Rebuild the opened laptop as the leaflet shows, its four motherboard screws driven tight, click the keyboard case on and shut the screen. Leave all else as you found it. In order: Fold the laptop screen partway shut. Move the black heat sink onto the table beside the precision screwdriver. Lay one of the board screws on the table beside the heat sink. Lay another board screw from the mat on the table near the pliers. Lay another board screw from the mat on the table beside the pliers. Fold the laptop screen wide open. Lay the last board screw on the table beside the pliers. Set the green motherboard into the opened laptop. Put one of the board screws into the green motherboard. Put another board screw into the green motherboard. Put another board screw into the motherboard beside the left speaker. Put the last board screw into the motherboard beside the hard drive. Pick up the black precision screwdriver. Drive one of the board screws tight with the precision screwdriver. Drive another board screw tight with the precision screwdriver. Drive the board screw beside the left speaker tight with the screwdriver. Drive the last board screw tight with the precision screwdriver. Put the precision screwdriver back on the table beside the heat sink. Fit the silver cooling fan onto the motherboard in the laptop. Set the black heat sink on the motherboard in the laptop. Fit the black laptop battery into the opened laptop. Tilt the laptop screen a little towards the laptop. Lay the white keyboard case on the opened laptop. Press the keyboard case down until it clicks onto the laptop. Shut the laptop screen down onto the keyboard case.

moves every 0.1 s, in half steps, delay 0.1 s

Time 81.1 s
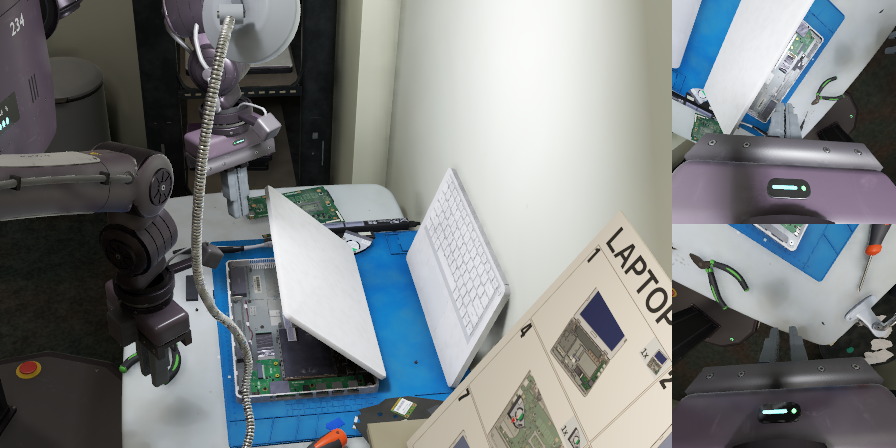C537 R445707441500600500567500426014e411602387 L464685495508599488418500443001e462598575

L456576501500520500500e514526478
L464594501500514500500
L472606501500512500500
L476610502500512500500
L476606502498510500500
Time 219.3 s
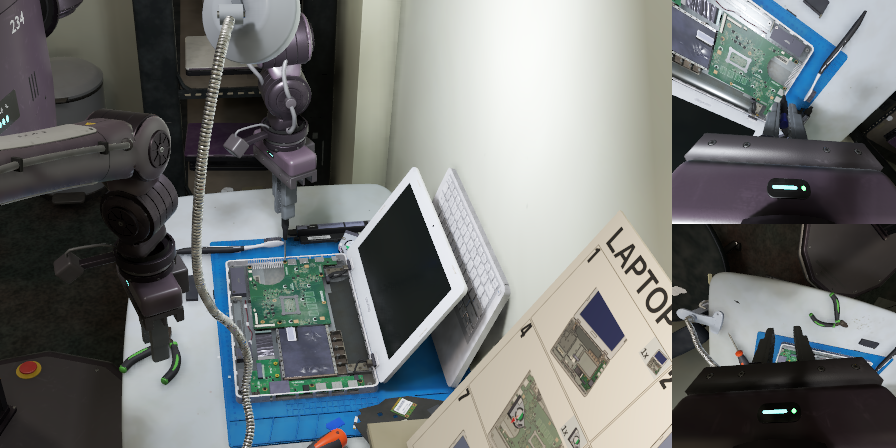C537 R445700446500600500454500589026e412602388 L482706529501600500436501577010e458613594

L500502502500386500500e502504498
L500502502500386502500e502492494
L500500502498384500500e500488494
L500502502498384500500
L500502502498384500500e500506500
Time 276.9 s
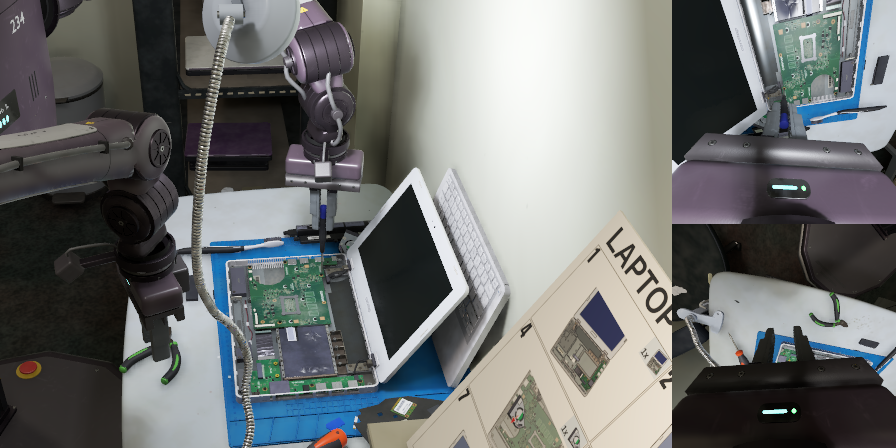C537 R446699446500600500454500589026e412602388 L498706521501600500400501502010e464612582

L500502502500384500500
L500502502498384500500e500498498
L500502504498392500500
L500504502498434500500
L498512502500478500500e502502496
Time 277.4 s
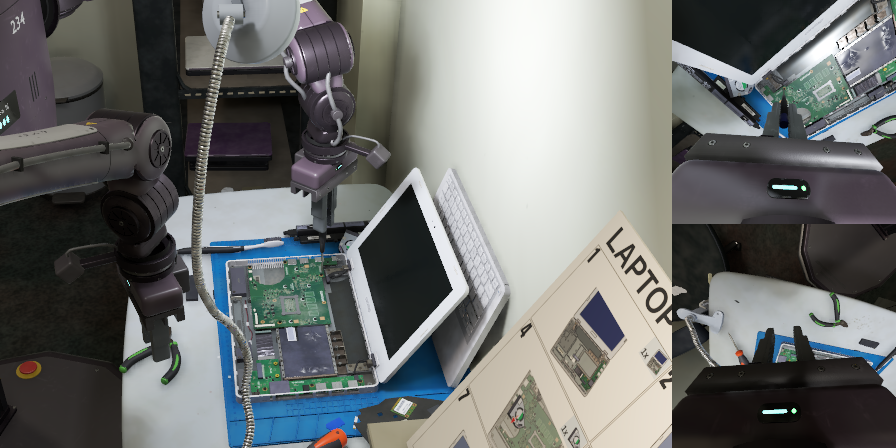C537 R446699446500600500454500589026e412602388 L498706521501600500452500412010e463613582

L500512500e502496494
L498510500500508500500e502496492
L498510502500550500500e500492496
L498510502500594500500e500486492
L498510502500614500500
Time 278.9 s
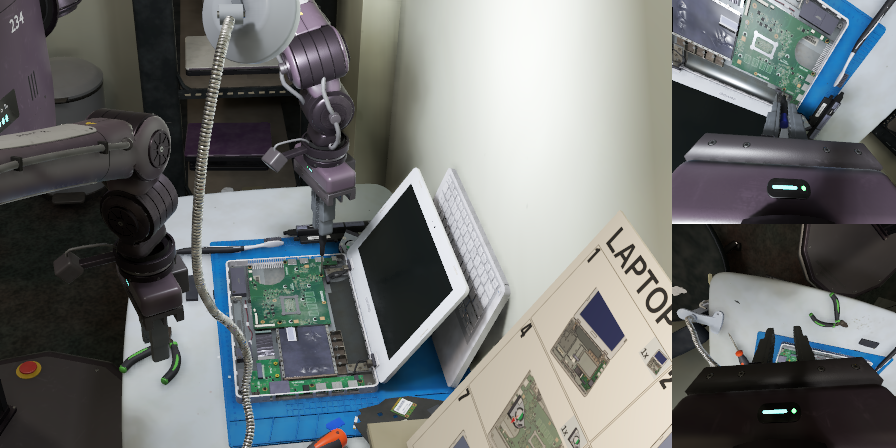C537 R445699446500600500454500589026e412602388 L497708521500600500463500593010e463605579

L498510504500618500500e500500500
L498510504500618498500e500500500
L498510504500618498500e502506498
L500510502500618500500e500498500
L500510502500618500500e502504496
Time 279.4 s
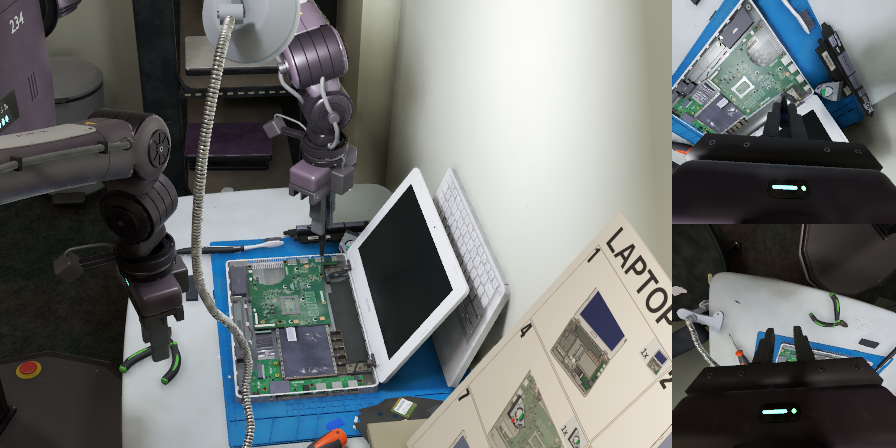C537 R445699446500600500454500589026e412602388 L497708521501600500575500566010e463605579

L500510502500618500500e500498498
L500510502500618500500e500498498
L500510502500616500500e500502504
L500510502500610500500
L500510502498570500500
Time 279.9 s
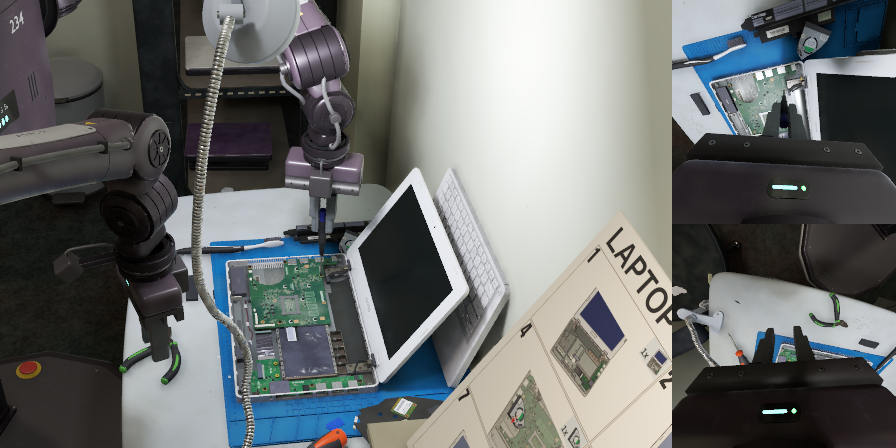C537 R445699446500600500454500589026e412602388 L497708522500600500596500474010e463605578

hold
L498510502
hold
hold
hold
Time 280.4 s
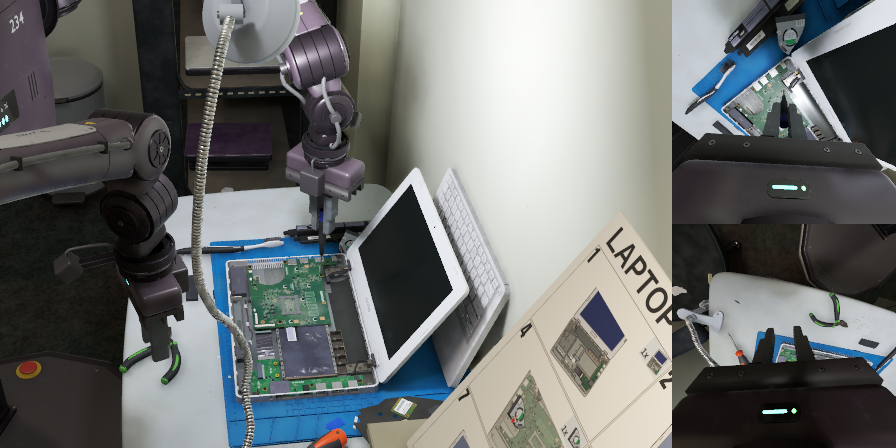C537 R445699446500600500454500589026e412602388 L498708522500600500584500446010e463604578

hold
hold
hold
hold
hold
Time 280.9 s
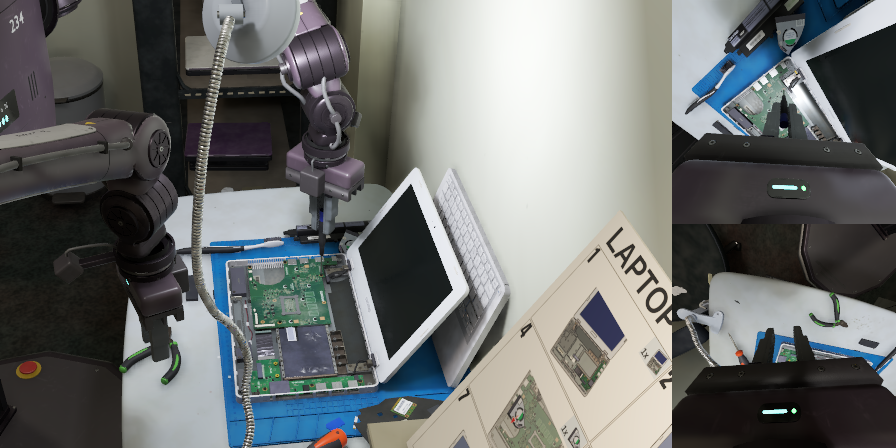C537 R445699446500600500454500589026e412602388 L498708522500600500584500446010e463604578

hold
L498502502
L498498502
L498494502500502500500
L498492502500494500500
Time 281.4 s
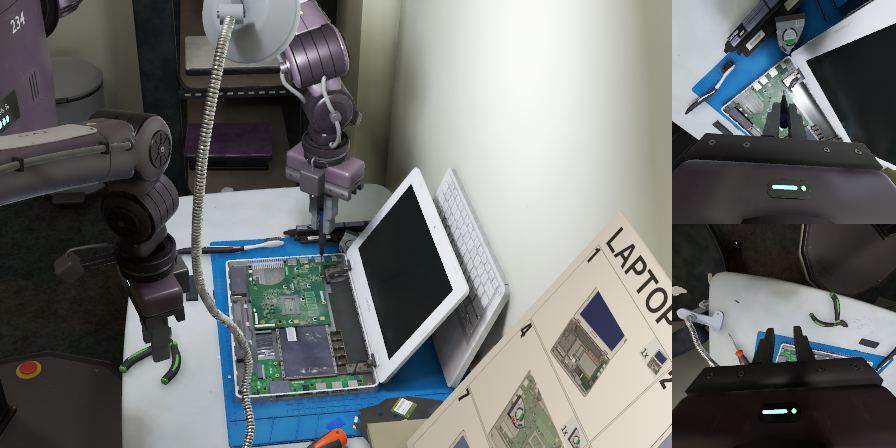C537 R446700446500600500454500589026e412602388 L498707522500600500584500446010e463604579

L498496502500452500500
L498500502500406500500
L498502502500388500500
L500502502500386500500
L500502502498386500500
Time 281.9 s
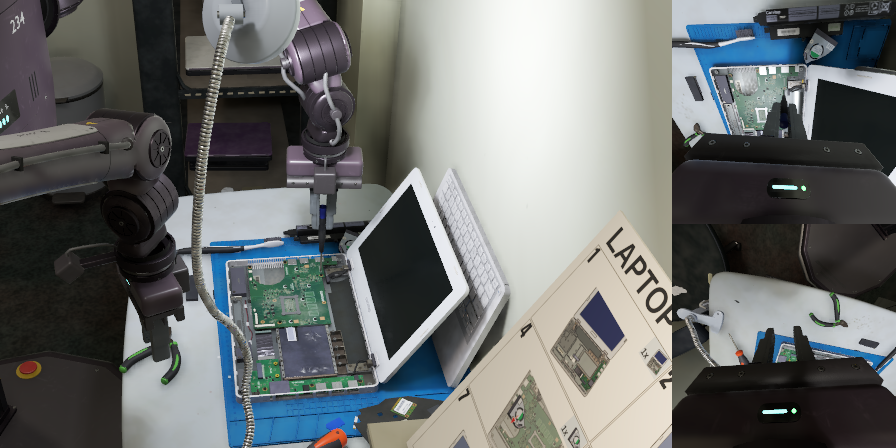C537 R446699446500600500454500589026e412602388 L497706522500600500597500523010e463609581

L498502502498384500500e502518504
L498502502500384500500
L498502500500386500500e502504496
L498502500500384500500e500496498
L500500500500384500500e500496498
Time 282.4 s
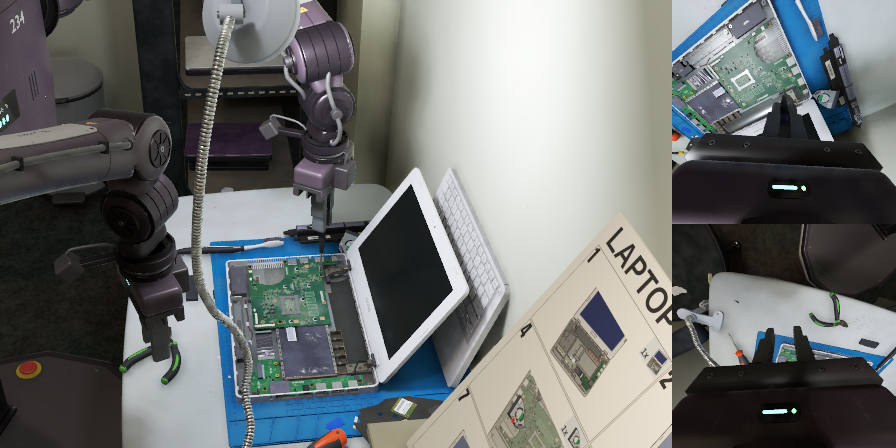C537 R445699446500600500454500589026e412602388 L497706522500600500533500594010e463612583

L500502502500386500500e500494498
L500502502500386500500
L498502500500384500500e500494498
L500504500498392500500
L500506500500434500500
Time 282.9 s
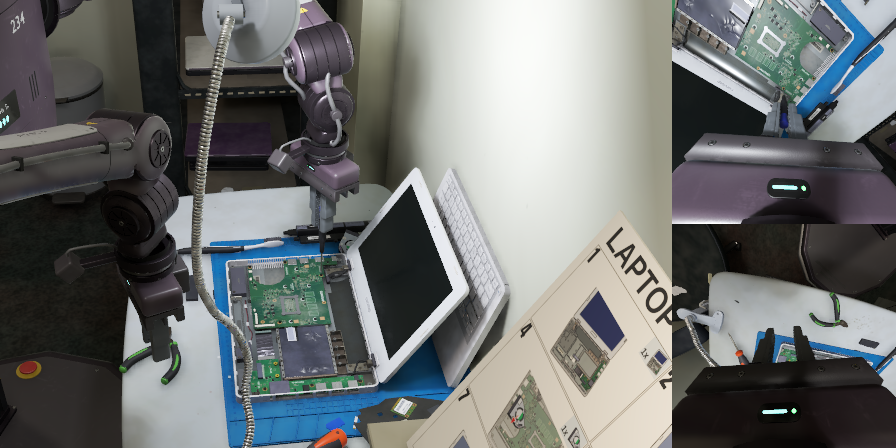C537 R446700446500600500454500589026e412602388 L497706521501600500431501572010e464612582

L498512504
L500512502
L498510502498508500500
L498510502498548500500e500488494
L498510502500594500500e500478490
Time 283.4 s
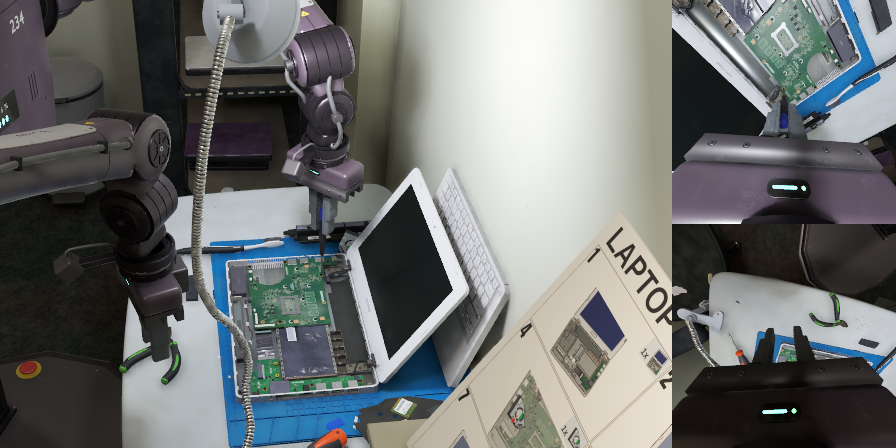C537 R445699446500600500454500589026e412602388 L497708521500600500428500569010e464613582

L498510502500614500500
L498510502500616500500
L498510502500618500500
L498510502500618500500
L498510504500618500500
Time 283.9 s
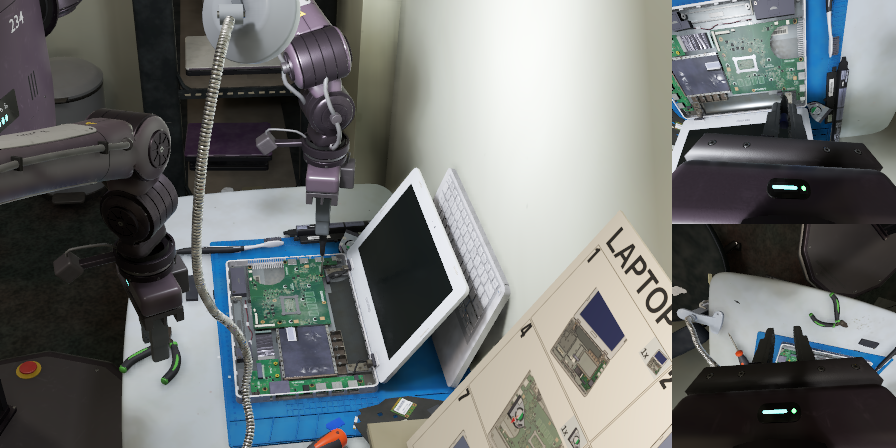C537 R445699446500600500454500589026e412602388 L497708521500600500518500598010e464608580

L498510504498618500500e498488496
L498510504500618500500e498492498
L498510504500618500500e500500498
L498510504500618500500e500500498
L498510504500618500500e500496496
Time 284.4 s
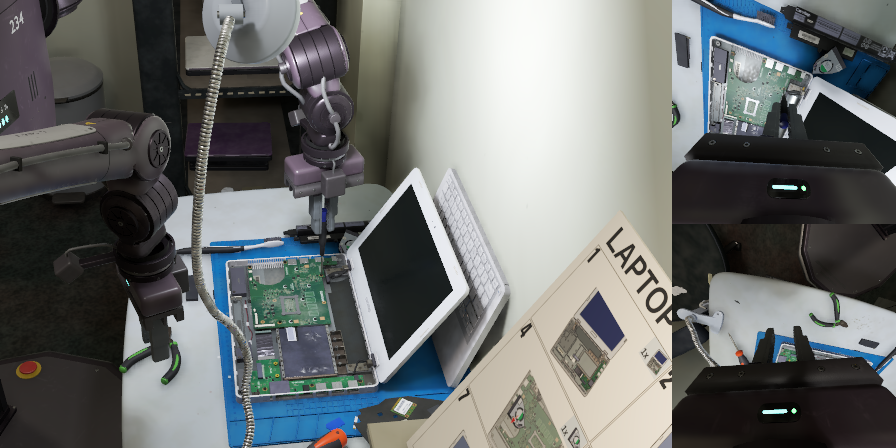C537 R445699446500600500454500589026e412602388 L498708521501600500596500528010e463606579

L498510502500618500500e502502498
L498510502502610500500e502502496
L498510504500568500500
L498510504500524500500
hold
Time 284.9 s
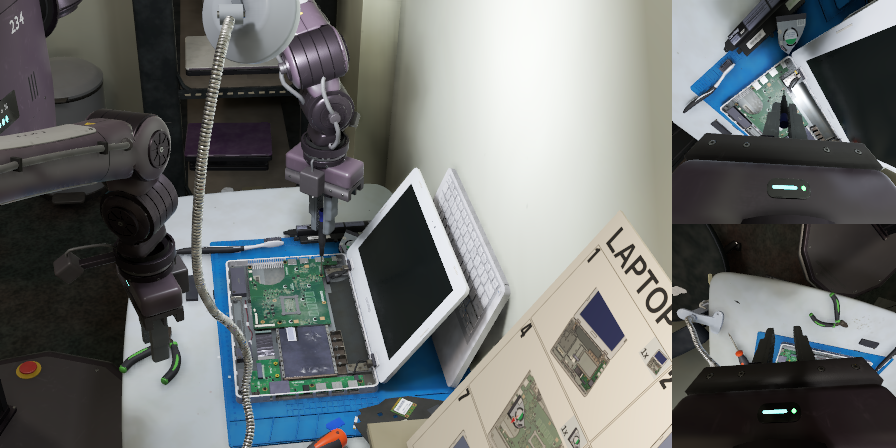C537 R445699446500600500454500589026e412602388 L498708521501600499585499447010e463605579

hold
L498504504
L498498504
L500494502
L500492500500492500500
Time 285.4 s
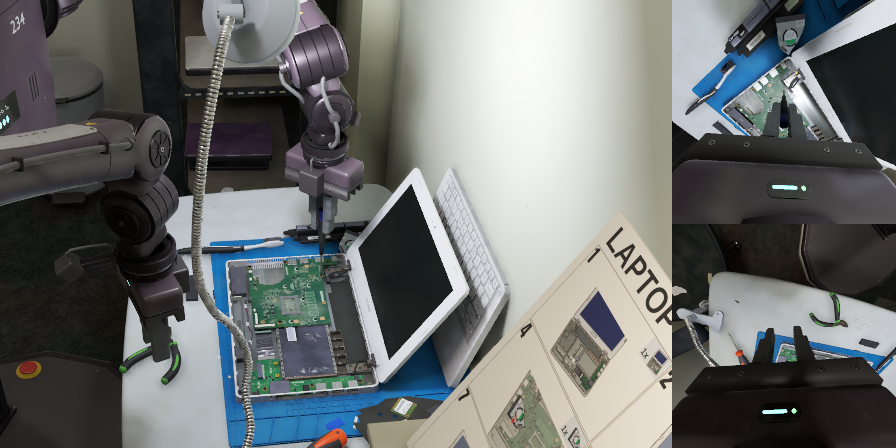C537 R446700446500600500454500589026e412602388 L497707522501600500584499446010e463605579

L498496502500452500500
L498500502498408500500
L498502502498388500500
L498502502500386500500
L498502502500386500500
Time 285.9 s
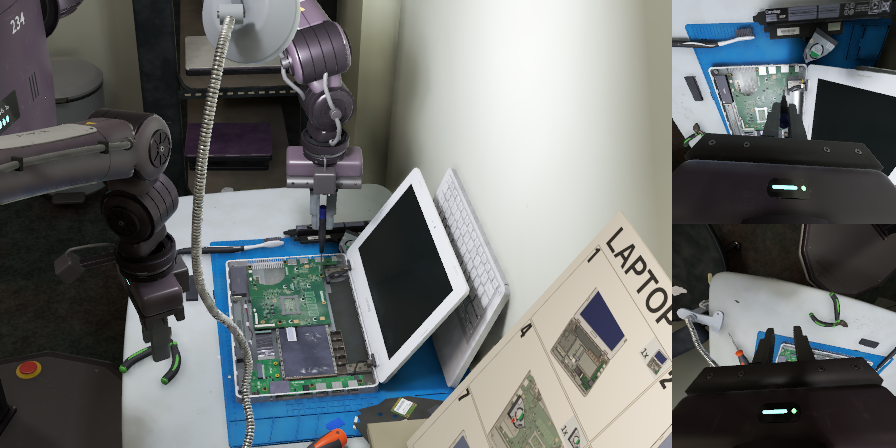C537 R446699446500600500454500589026e412602388 L497706522501600500599499513010e463608581

L498502502498384500500e502514502
L500502502498384500500
L498502500500386500500e502500494
L498502502500386500500
L500500500498384500500e500494496
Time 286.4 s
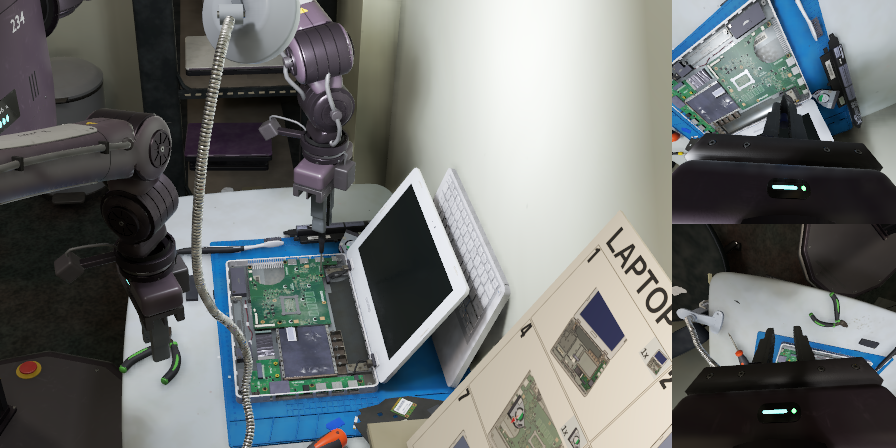C537 R445700446500600500454500589026e412602388 L497706521501600500533500594010e464612582

L500502502498384500500
L500500500500386500500e500492496
L498502502500384500500e500492496
L500502500500392500500
L498508502500434502500
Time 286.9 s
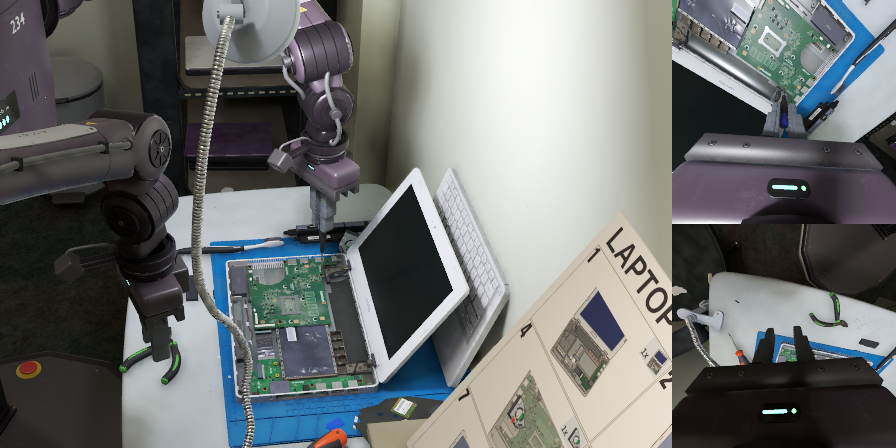C537 R445699446500600500454500589026e412602388 L497706521501600500430501572010e463612582

L500512502
L500512502
L498510502500508498500
L498510502500550498500
L498510502500594500500e500480492
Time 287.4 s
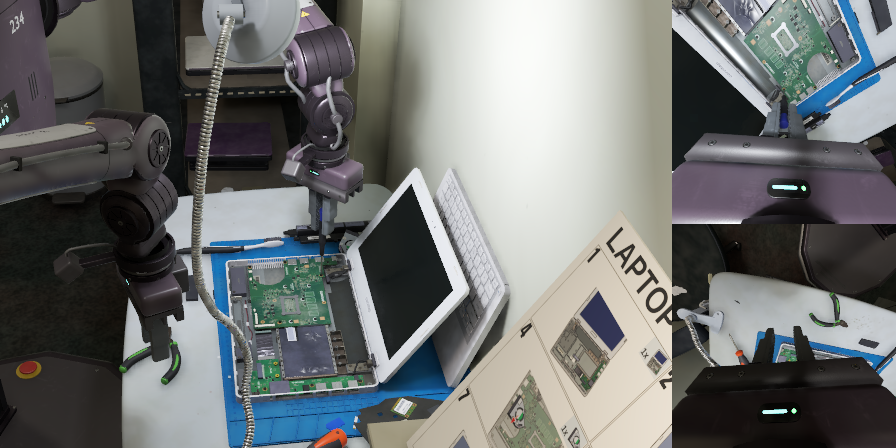C537 R445699446500600500454500589026e412602388 L497708521501600500422500563010e464614582

L498510502500612500500e498472492
L498510504500618500500e498482496
L498510504500618500500
L498510504500618500500
L498510504502618500500
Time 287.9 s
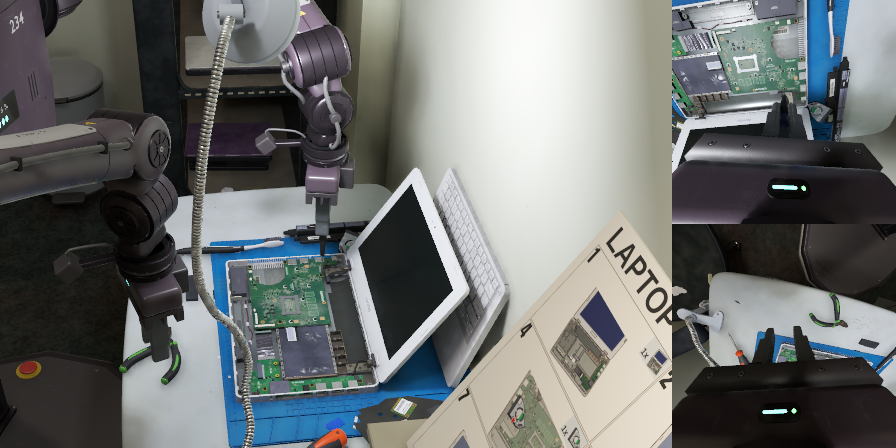C537 R445699446500600500454500589026e412602388 L497708521501600499517500598010e464609581

L498510504502618500500
L498510504500618500500e500490492
L498510506500616500500e500492494
L498510506502618500500e500498498
L498510504502618500500e500496496
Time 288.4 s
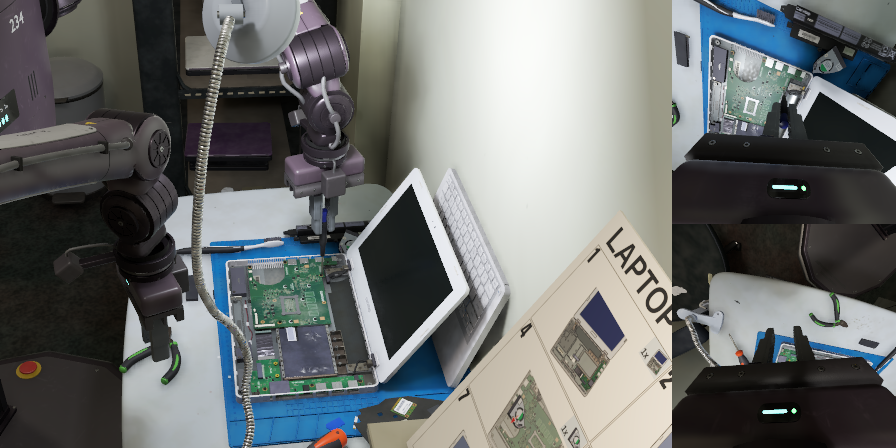C537 R445699446500600500454500589026e412602388 L498708521501600499596499528010e463605579

L498510504502618500500e500496496
L498510504502610500500e502506498
L498510504502568502500e502508500
L498510504500524502500
hold
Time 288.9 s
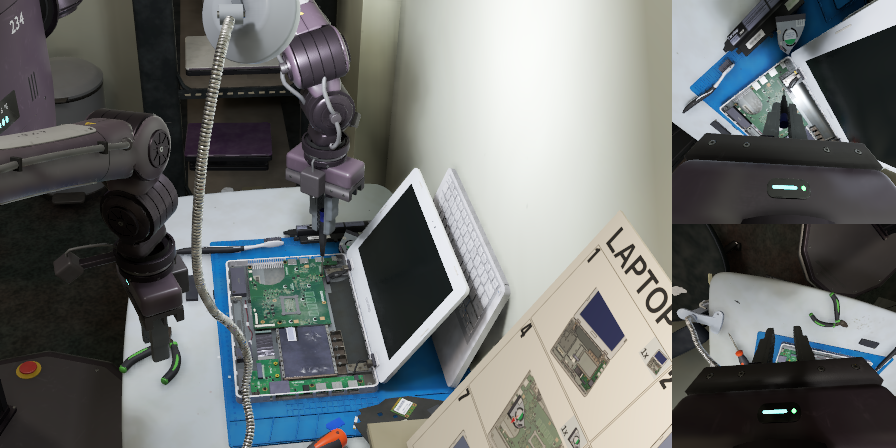C537 R445699446500600500454500589026e412602388 L498708521501600500585499447010e463606579

hold
L496502504
L496496504
L498488502
L498484502500494500500
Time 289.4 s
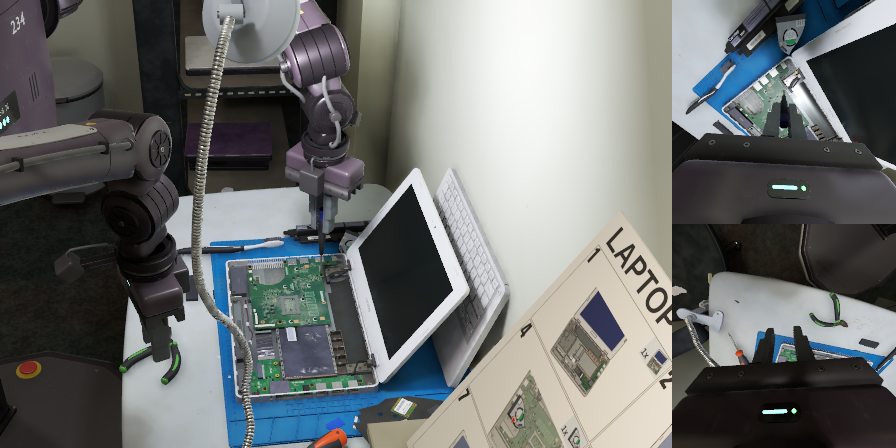C537 R446700446500600500454500589026e412602388 L497706522500600500584500446010e463605580

L496490502500454500500
L494498502500412500500
L488500504500396500500
L482496504498392500500
L478494506498390500500e496510518
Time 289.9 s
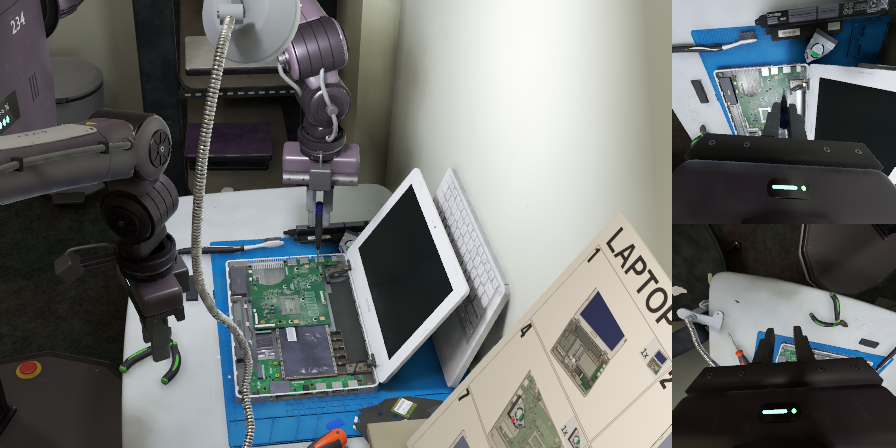C537 R446699446500600500454500589026e412602388 L496705522500600500600500509010e463608582

L474494505500390500500e496500512
L472494505500392500500e496494506
L470496503500392500500e496496508
L468496505500390500500e494488508
L466498507498390500500e492490512
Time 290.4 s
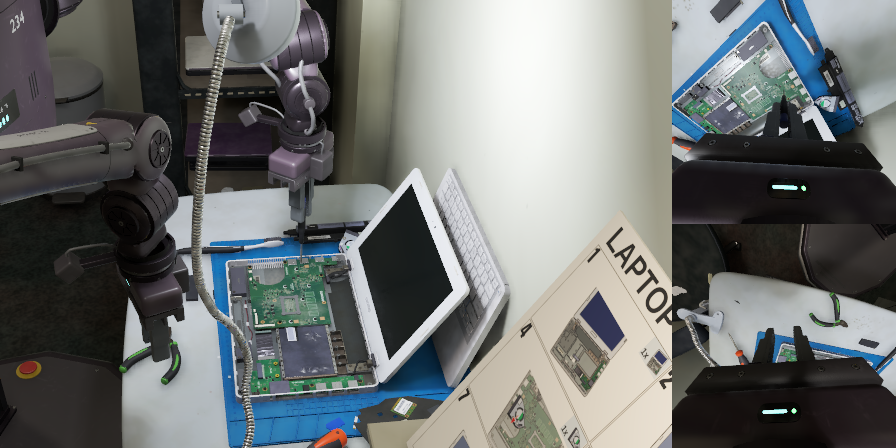C537 R445699446500600500454500589026e412602388 L488703523501600500542500591010e461609587

L464498505498390500500e492492514
L464500507500390502500e494492508
L466502507500392502500e496500508
L466502505500392500500e496500512
L468502505500390500500e496492506
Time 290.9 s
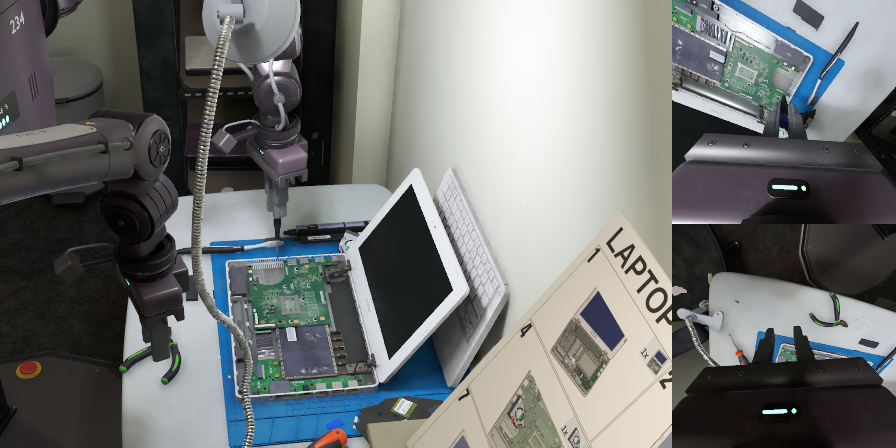C537 R446699446500600500454500589026e412602388 L478702524501600500434500575010e459608591

L470504505498390500500e496498504
L472506505498390500500e496506512
L474506507498390502500e496498504
L478506506500390502500e498490502
L482508504500392500500e500500502
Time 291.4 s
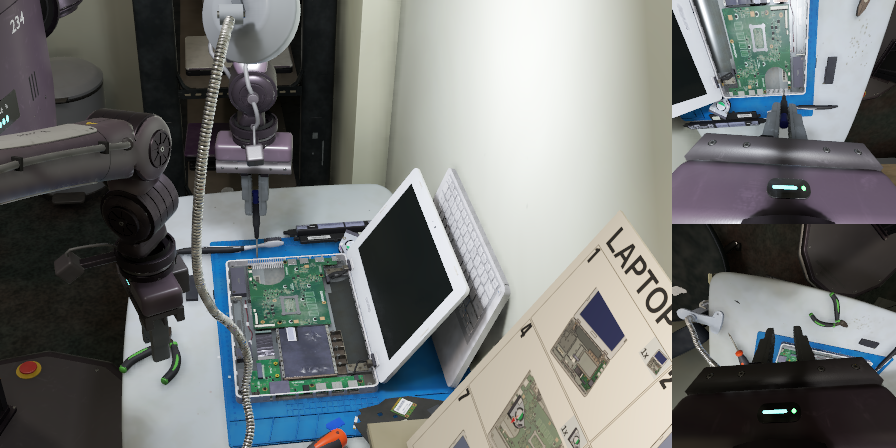C537 R445699446500600500454500589026e412602388 L471703525501600499401500490010e458608593

L488510504500392500500e502512502
L494508504498398500500e502514500
L496506502498436500500
hold
hold
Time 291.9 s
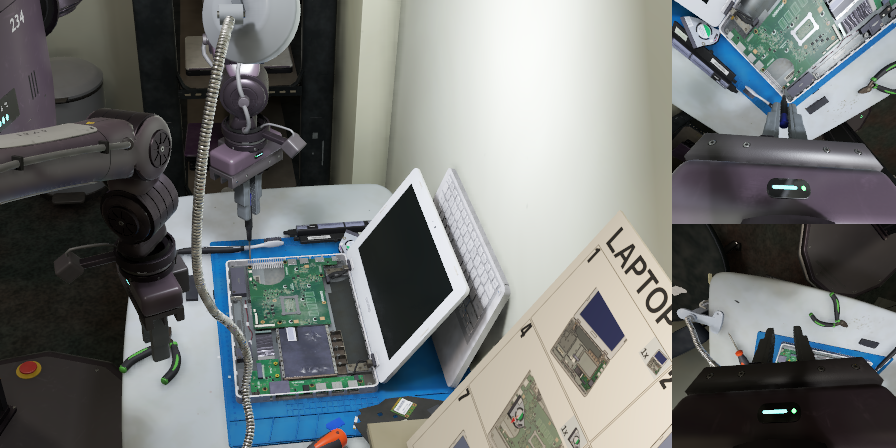C537 R445699446500600500454500589026e412602388 L469704525501600500438500421010e458611594

L500500502500500500500
L500502502
L500506502
L500510502
L498512502
L498514502
